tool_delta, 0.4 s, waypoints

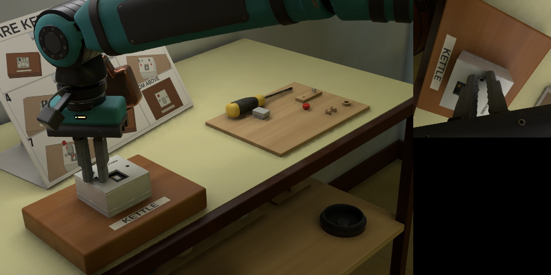R -193 478 828, 0 100 0, -99 0 14, 14. Camera 577, -2 46 89, 100 5 0

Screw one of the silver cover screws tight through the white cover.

R500500499500500376500
